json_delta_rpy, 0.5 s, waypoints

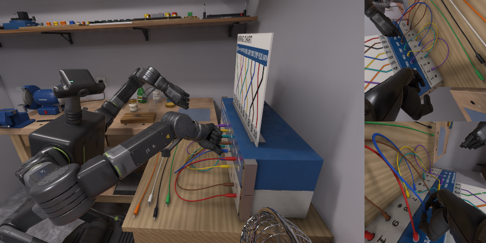R 691 -120 143, 81 -7 -59, -2 99 -16, 1, tips 19 35 106, 20 57 108, 6 45 63, -10 44 55, -22 42 51. L 541 228 195, 56 61 -56, -55 78 31, 12, tips 18 -28 106, 18 -66 108, 6 -43 75, -10 -40 66, -21 -39 60. Base. Camera 612 -694 513, -9 91 -41, 100 8 -4

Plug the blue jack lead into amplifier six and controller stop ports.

{"right": {"position": {"x": 7.7, "y": 0.6, "z": 0.4}, "rotation": {"roll": -0.3, "pitch": -0.4, "yaw": 0.0}, "grip": 0.00, "thumb": {"thumb_x": 0.2, "thumb_y": 7.4, "thumb_z": -3.7}, "index": {"index_x": 0.8, "index_y": -6.9, "index_z": -3.9}, "middle": {"middle_x": 0.0, "middle_y": 0.0, "middle_z": -0.1}, "ring": {"ring_x": -0.2, "ring_y": -0.1, "ring_z": 0.2}, "little": {"little_x": -0.3, "little_y": -0.1, "little_z": 0.5}}, "left": {"position": {"x": 0.4, "y": -0.6, "z": -0.6}, "rotation": {"roll": 0.0, "pitch": 0.1, "yaw": -0.5}, "thumb": {"thumb_x": 0.1, "thumb_y": 0.6, "thumb_z": 0.8}, "index": {"index_x": 0.0, "index_y": -0.4, "index_z": 0.4}, "middle": {"middle_x": -0.1, "middle_y": -0.1, "middle_z": 0.2}, "ring": {"ring_x": -0.1, "ring_y": 0.3, "ring_z": 0.0}, "little": {"little_x": 0.6, "little_y": 0.9, "little_z": 0.3}}, "base": {"forward": 0.0, "left": -0.2, "turn_left": 0.0}}
